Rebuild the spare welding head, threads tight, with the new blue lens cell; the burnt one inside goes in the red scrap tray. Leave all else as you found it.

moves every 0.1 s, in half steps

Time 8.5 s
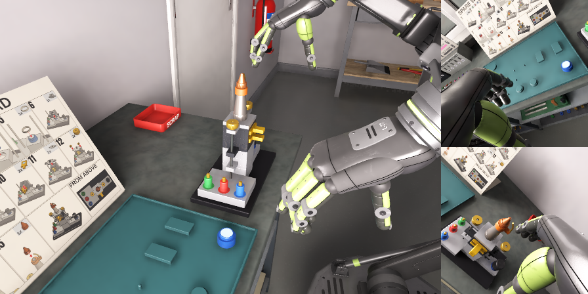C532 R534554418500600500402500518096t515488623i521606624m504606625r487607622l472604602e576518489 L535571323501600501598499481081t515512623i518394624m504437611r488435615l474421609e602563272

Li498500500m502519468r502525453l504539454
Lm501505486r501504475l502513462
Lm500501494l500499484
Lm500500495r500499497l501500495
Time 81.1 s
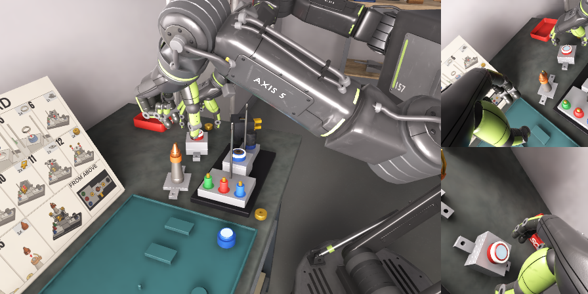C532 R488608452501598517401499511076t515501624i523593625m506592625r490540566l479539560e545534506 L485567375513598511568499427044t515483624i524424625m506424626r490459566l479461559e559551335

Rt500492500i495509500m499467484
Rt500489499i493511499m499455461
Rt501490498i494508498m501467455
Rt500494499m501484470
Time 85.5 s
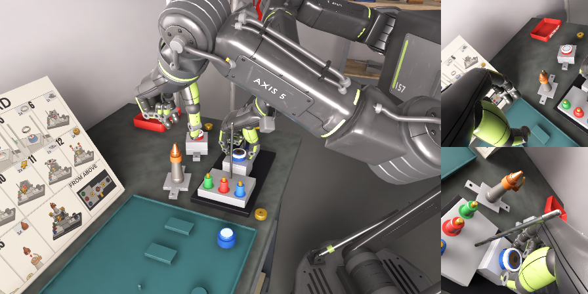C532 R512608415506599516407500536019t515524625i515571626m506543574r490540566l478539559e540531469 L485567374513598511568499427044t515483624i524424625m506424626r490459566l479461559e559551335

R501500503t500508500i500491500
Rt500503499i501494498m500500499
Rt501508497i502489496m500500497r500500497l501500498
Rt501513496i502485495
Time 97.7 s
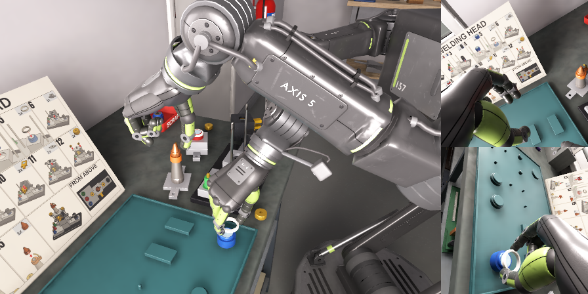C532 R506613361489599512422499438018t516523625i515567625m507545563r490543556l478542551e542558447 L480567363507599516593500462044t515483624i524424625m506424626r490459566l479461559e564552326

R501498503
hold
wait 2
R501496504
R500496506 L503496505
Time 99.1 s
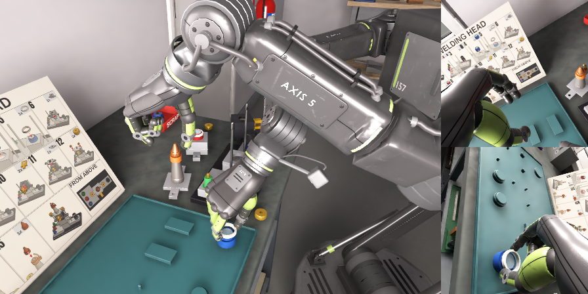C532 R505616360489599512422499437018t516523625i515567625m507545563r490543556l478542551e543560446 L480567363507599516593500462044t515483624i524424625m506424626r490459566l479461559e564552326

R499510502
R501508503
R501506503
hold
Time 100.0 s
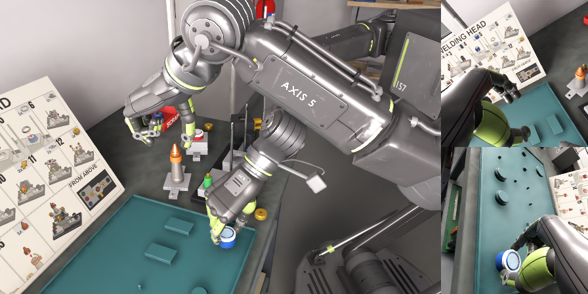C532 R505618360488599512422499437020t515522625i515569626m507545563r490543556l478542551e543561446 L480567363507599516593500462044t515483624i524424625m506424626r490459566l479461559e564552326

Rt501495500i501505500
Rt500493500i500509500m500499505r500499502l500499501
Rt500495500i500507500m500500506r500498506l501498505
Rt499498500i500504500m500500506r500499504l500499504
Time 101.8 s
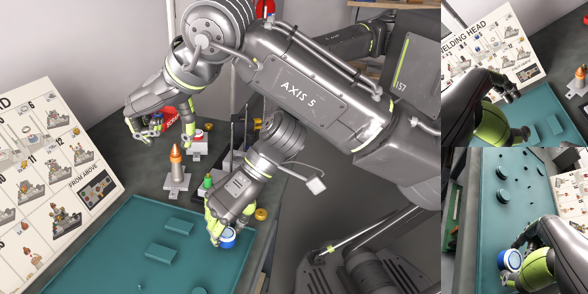C532 R505620361488599512422499437019t515523625i515570626m507544574r490540566l478540560e543562446 L480567363507599516593500462044t515483624i524424625m506424626r490459566l479461559e564552326

Rt500511500i500494500
Rt500504498i501494498
Rt501509497i502488496m500500497r500500497l501500498
Rt501513496i502483495
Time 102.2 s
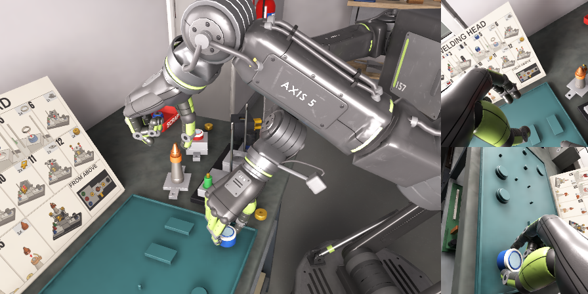C532 R505619361488599512422499437018t515523625i515568625m507544573r490540565l479540559e543562446 L480567363507599516593500462044t515483624i524424625m506424626r490459566l479461559e564552326

R501498503t501515496i502485496m500500497r500500497l501500497
Rt501516496m500500497r500500497
Rm500500497r500500497l501500498
Rm500500497r500500497l501500498
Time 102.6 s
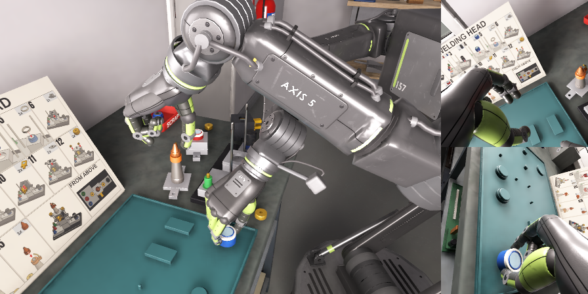C532 R505619361488599512422499437018t515523624i515568625m507544569r490540561l479540556e543562447 L480567363507599516593500462044t515483624i524424625m506424626r490459566l479461559e564552326

R501494503t501515497m500500497r500500497l500500498
R501482503
R501464503m500500497r500501497l500500498
R503440503
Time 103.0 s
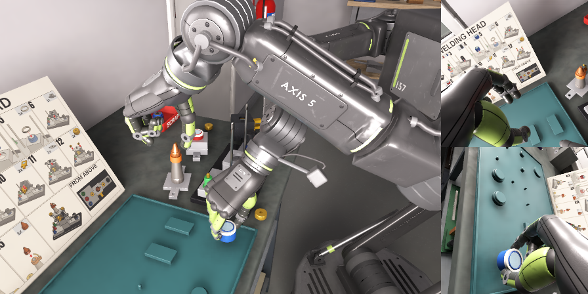C532 R505615361488599512422499437018t515523624i515568625m507544566r490540558l479540553e543560447 L480567363507599516593500462044t515483624i524424625m506424626r490459566l479461559e564552326

R507420504m500500497l500501498
R516406509
R522398515m500501498r500501499
R531400522e495454517
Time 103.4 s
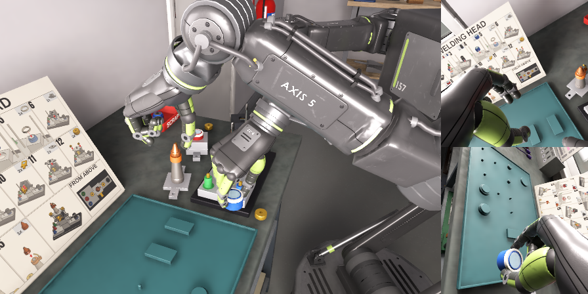C532 R508595363488599512422498437018t515523624i515568625m507544563r490541557l478541552e541549450 L480567363507599516593500462044t515483624i524424625m506424626r490459566l479461559e564552326

R540406527501502498500r500501499l500501499
R546420533501514498500
R549430537500528500500e507434511
R552442542502536501500t502515496r499502499e511436506
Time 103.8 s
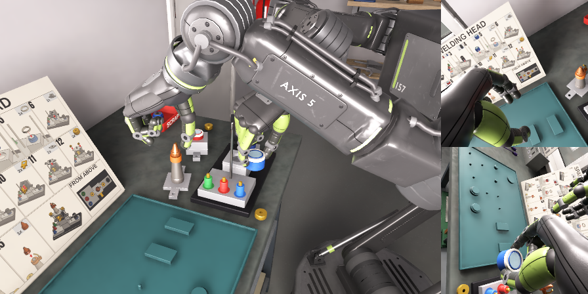C532 R518578370490599513414498448018t515523624i515568625m507545563r490542556l478542551e541538454 L480567363507599516593500462044t515483624i524424625m506424626r490459566l479461559e564553326

R550452547503538499500e511448506
R546462554501538498500e512446514
R539468563500538500500e512446523
R527476574502538501500
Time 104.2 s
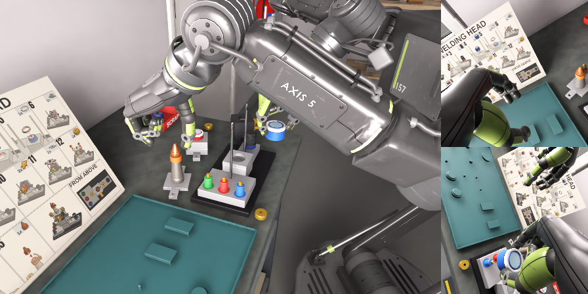C532 R527571382494599515404498474018t516523624i515568625m507545563r490543556l478542551e543526458 L480567363507599516593500462044t515483624i524424625m506424626r490459566l479461559e564553326

R513484578503536499500e504468535
R494490580501538498500e506466542
R479494579501538498500e509464543
R468498576501538498500e509470538
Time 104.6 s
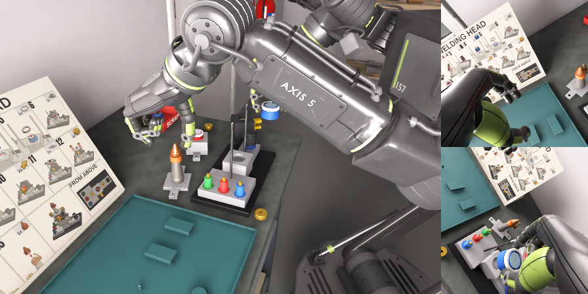C532 R525569399499599517400499501018t516523624i515568625m507545563r490543556l478542551e545519467 L480567363507599516593500462044t515483624i524424625m506424626r490459566l479461559e564553326

R459498571500538500500e504486535
R453498569502538501500e499500531
R452504565503536499500e500496525
R461516549500530500500e504492514
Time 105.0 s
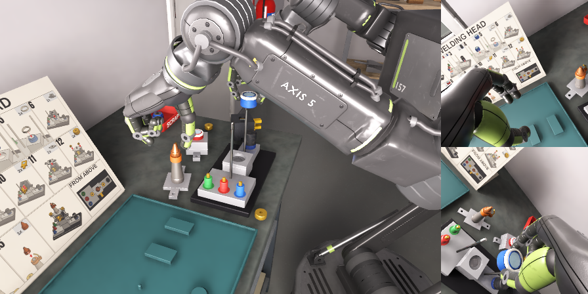C532 R515570413504599516404499528018t516523624i515568625m507545563r490543556l478542551e545516474 L480567363507599516593500462044t515483624i524424625m506424626r490459566l479461559e564553326

R475528534500524500500e499502502
R488522517502514501500
hold
hold
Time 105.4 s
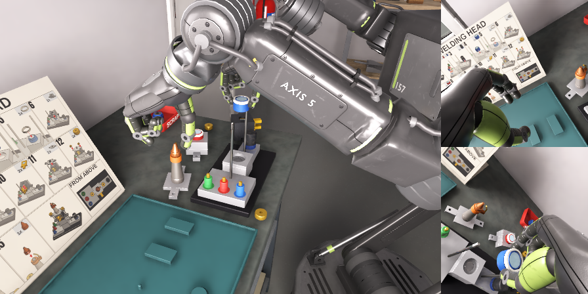C532 R512574416505598517407499536018t516523624i515568625m507545563r490543556l478542551e545516474 L480567363507599516593500462044t515483624i524424625m506424626r490459566l479461559e564553326

R501496503499500502500
hold
R501502503
R500518500499500497500
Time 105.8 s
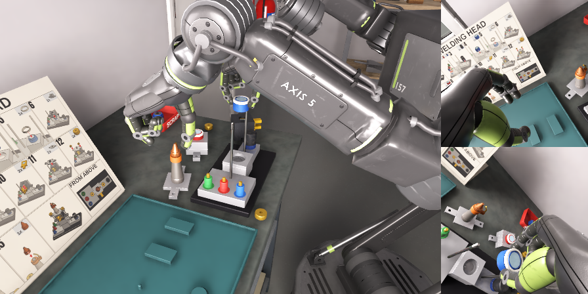C532 R512575416505599516407499536018t516523624i515568625m507545563r490543556l478542551e545517474 L480567363507599516593500462044t515483624i524424625m506424626r490459566l479461559e564553326

R500536500499500496500
R500552500
R502562501
R502566501
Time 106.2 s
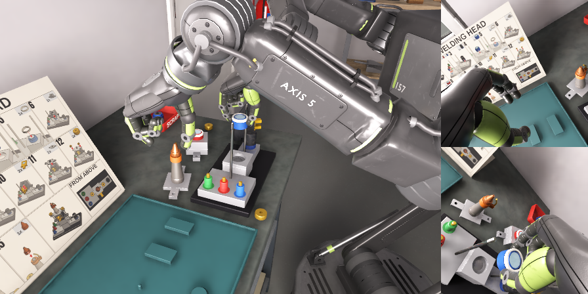C532 R512587415507598516407500536018t516523624i515568625m507545563r490543556l478542551e543522473 L480567363507599516593500462044t515483624i524424625m506424626r490459566l479461559e564553326

R502566501
R501564503
R503562503
R504550501
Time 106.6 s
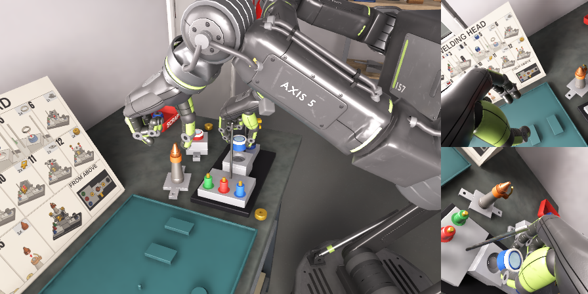C532 R512601415507598516407500536018t516523624i515568625m507545563r490543556l478542551e540529472 L480567363507599516593500462044t515483624i524424625m506424626r490459566l479461559e564553326

R502534501
R501516503
hold
hold
hold
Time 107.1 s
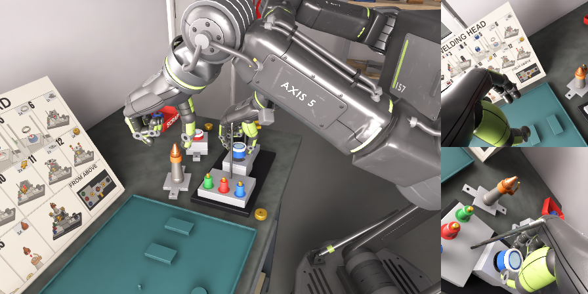C532 R512604415507598516407500536018t516523624i515568625m507545563r490543556l478542551e539532471 L480567363507599516593500462044t515483624i524424625m506424626r490459566l479461559e564553326

R501504503
R501510503
R501512503
R502510501
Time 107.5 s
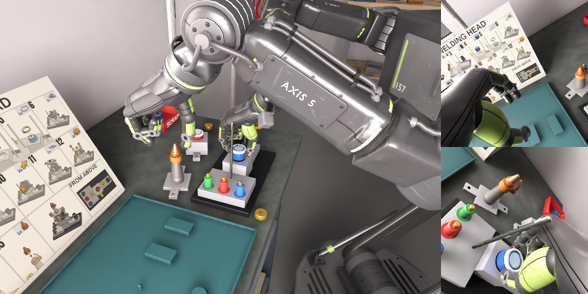C532 R512606415507598516407500536018t516523624i515568625m507545563r490543556l478542551e539533471 L480567363507599516593500462044t515483624i524424625m506424626r490459566l479461559e564553326

R502510501
R501508503
R504506501
hold
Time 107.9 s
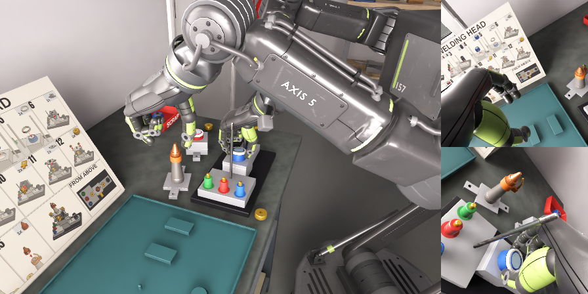C532 R512608415506598516407500536018t515524624i515568625m507545563r490543556l478542551e539534471 L480567363507599516593500462044t515483624i524424625m506424626r490459566l479461559e564553326

hold
hold
R503492499
R503486499
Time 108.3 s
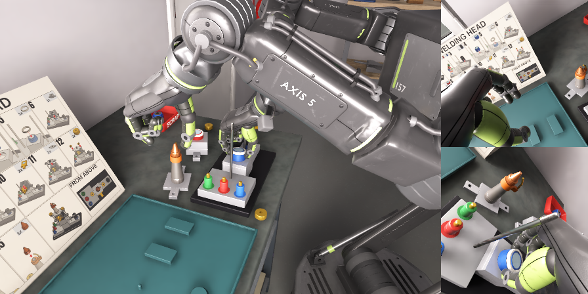C532 R512608415506598516407500536018t515524624i515569625m507545563r490543556l478542551e539534471 L480567363507599516593500462044t515483624i524424625m506424626r490459566l479461559e564553326

R503488499
R504492499
hold
hold
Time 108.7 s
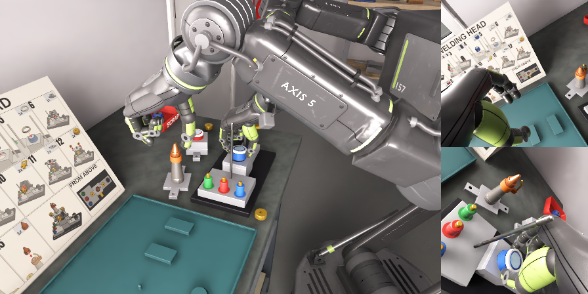C532 R512606415507598516407500536018t516523624i515568625m507545563r490543556l478542551e539533471 L480567363507599516593500462044t515483624i524424625m506424626r490459566l479461559e564553326

hold
R500500506
R499500510
R499504508
R501508504
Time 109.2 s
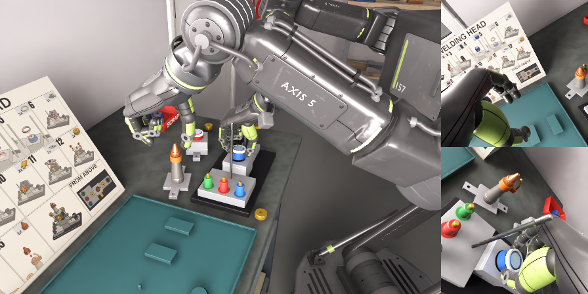C532 R512607416507598516407500536018t516523624i515568625m507545563r490543556l478542551e539533471 L480567363507599516593500462044t515483624i524424625m506424626r490459566l479461559e564553326

R501510503
R501508503
hold
hold
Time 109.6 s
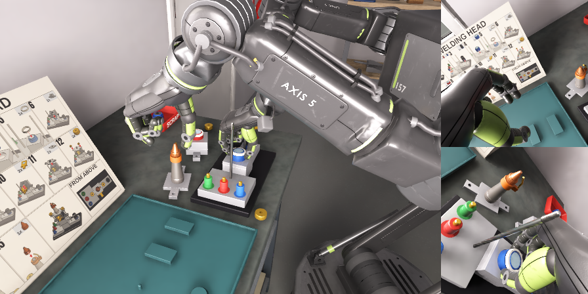C532 R512608416506598516407500536018t516523624i515568625m507545563r490543556l478542551e539534471 L480567363507599516593500462044t515483624i524424625m506424626r490459566l479461559e564553326

hold
Rt500507499i501493499
Rt499500500i500500501
Rt500498500i500502500
Rt500496500i500505500
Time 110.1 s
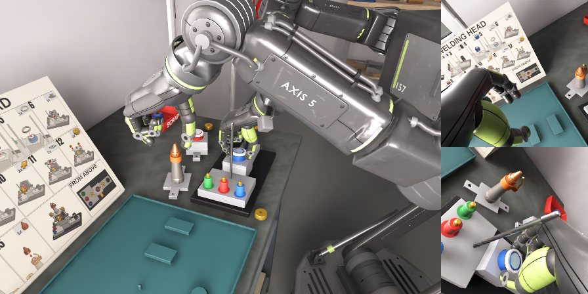C532 R512608416506598516407500536021t516521624i515569626m507545563r490543556l478542551e539534471 L480567363507599516593500462044t515483624i524424625m506424626r490459566l479461559e564553326

Rt500495500i500508500m500499503r500499502l500500501
Rt500494500i500509500m500499507r501496503l500500503
Rt500498500i500510500m500499509r500499505l500499504
Ri500508500r500499504l501498506
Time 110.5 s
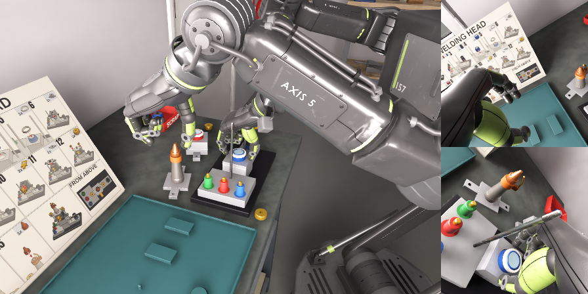C532 R512609416507598516407500536030t516516624i515579625m507543570r490541560l478541554e539534471 L480567363507599516593500462044t515483624i524424625m506424626r490459566l479461559e564553326

Ri500501500m499500505r500500507
Ri500497500l501499502
Rt499500500l500500502
R502498501m500500501
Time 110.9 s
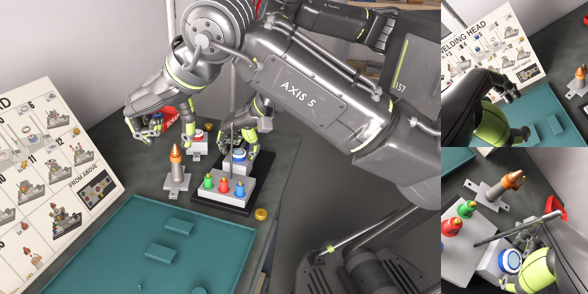C532 R512609416507598516407500536029t515517624i515577625m506543574r490540566l478540559e539534471 L480567363507599516593500462044t515483624i524424625m506424626r490459566l479461559e564553326

Rl500500501
R502496501
R501492503l501499501
R501486503
R501488503
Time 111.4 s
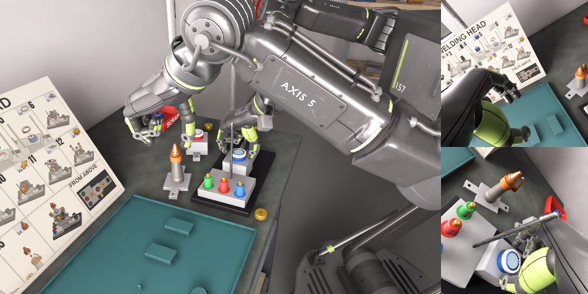C532 R512608416507598516407500536029t515517624i515577625m506543574r490540566l479539560e539534472 L480567363507599516593500462044t515483624i524424625m506424626r490459566l479461559e564553326

R503492503
hold
hold
hold
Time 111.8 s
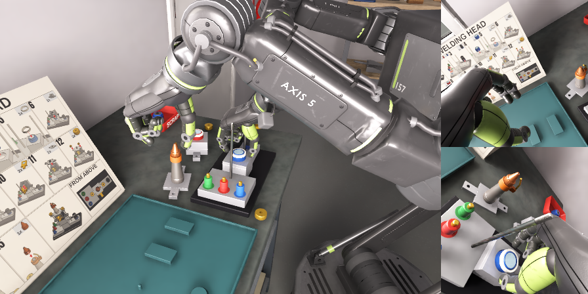C532 R512607416507598516407500536029t515517624i515577625m506543574r490540566l479539560e539533472 L480567363507599516593500462044t515483624i524424625m506424626r490459566l479461559e564553326

R502480501
R502460501
R501442503
R501434503
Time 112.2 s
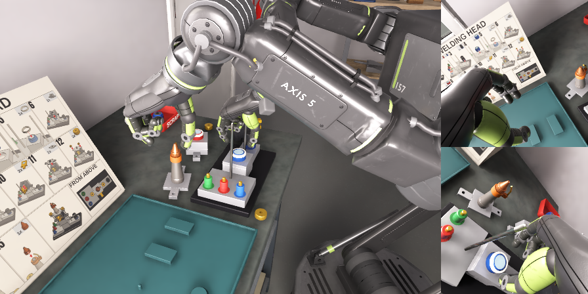C532 R512598416506598516407500536029t515517624i515577625m506543574r490540566l479539560e540529473 L480567363507599516593500462044t515483624i524424625m506424626r490459566l479461559e564553326

R501430503
R501430503
R501432503
R501436503
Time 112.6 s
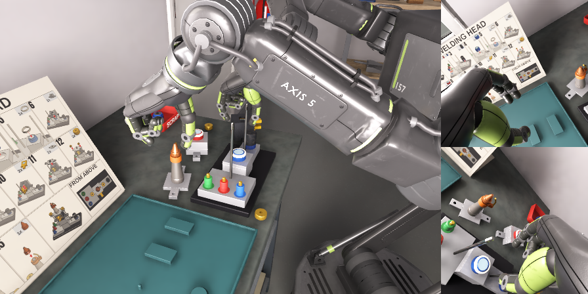C532 R512583416506598516407500536029t515517624i515577625m506543574r490540566l479539560e543522474 L480567363507599516593500462044t515483624i524424625m506424626r490459566l479461559e564553326

R502448501
R502460501
R501478503
R501492503
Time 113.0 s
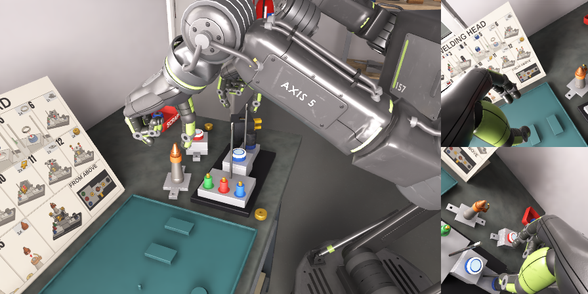C532 R512577416507598516407500536029t515517624i515577625m506543574r490540566l479539560e544518475 L480567363507599516593500462044t515483624i524424625m506424626r490459566l479461559e564553326

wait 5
R502500501
hold
hold
hold
Rt500499500i500501500m500500501
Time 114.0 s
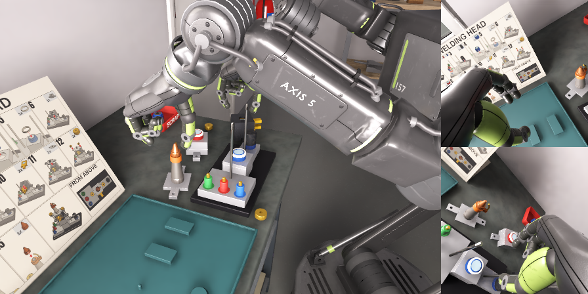C532 R512577416507598516407500536029t515517624i515577625m506543574r490540566l479539560e544518475 L480567363507599516593500462044t515483624i524424625m506424626r490459566l479461559e564553326

Rt500493501i501509501m500501511
Rt500483501i504518501m499512533
Rt500476499i506522500m499541547
Rt500478498i506520498m500556538
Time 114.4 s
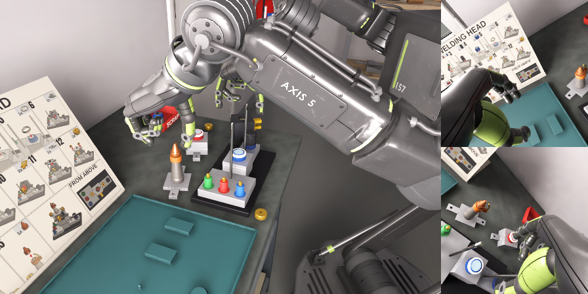C532 R512577416507598516407500536069t515498625i520597626m505565616r490540566l479539560e544518475 L480567363507599516593500462044t515483624i524424625m506424626r490459566l479461559e564553326

Ri505512498m501548520
Rm501529503
hold
hold
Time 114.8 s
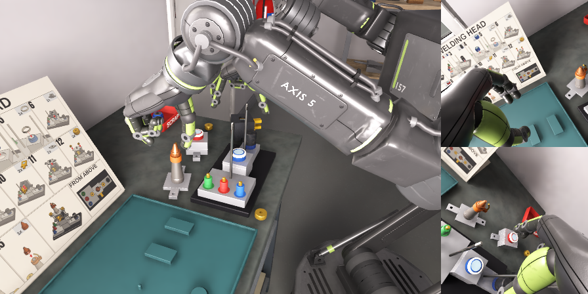C532 R512577416507598516407500536096t515488623i523606624m506605625r490540566l479539560e544518475 L480567363507599516593500462044t515483624i524424625m506424626r490459566l479461559e564553326

R476498509500496500500t500509501i500488501m501489500
R449498515500490500500
R431498526498488499500i500489500m500489500
R421500536500486500500t500505500
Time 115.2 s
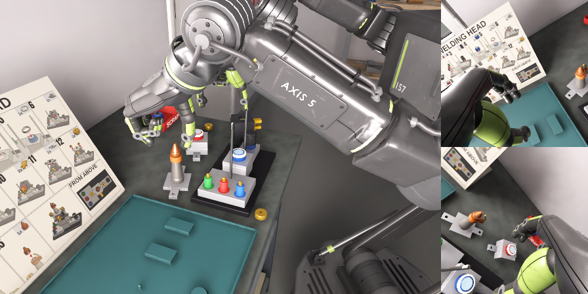C532 R500577420506598516404501530081t515497624i523593625m506594625r490540566l479539560e543520478 L480567363507599516593500462044t515483624i524424625m506424626r490459566l479461559e564553326

R425506552499484502500i500499500
R436512564499482502500t500509501i500497501m500496500r500500499l500500498
R454522573499482502500t500502500i501500500m500499500r500500501l500501500
R471536579499484502500l500501500
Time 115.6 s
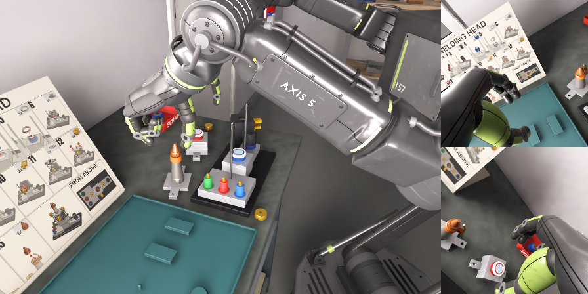C532 R487581433503598517401500517073t515503625i524591626m506591625r490540566l479539559e543524489 L480567363507599516593500462044t515483624i524424625m506424626r490459566l479461559e564553326

R485550575499484502500i500502500r500500501l500500501
R494562565499484502500m500501500
R499574550500484500500
R499580535498484499500e503536537
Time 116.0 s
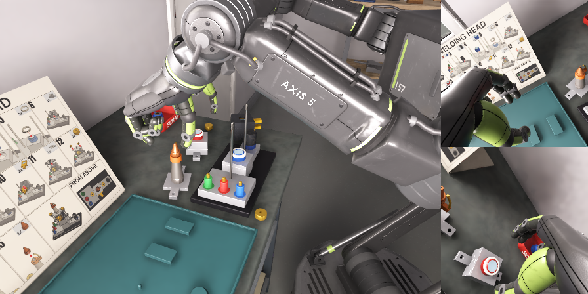C532 R485596446501598518400500505076t515501624i524593626m506592625r490540566l478539560e545531503 L480567363507599516593500462044t515483624i524424625m506424626r490459566l479461559e564553326

R502574521500486500500
R503560509499490502500
R503532503499494502500
R502508501
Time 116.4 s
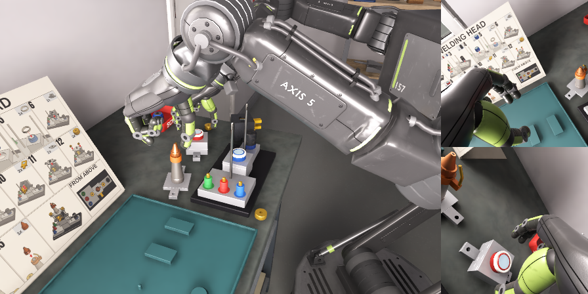C532 R485606448499599517400500498076t515501624i524593626m506592625r490540566l478539560e545537507 L480567363507599516593500462044t515483624i524424625m506424626r490459566l479461559e564553326

hold
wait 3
R501496498
hold
hold
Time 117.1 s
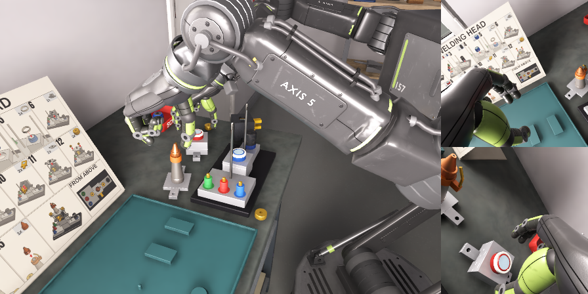C532 R485606448499599517400500498076t515501624i524593626m506592625r490540566l478539560e544537506 L480567363507599516593500462044t515483624i524424625m506424626r490459566l479461559e564553326

hold
R504522501
R504546499
R504556499
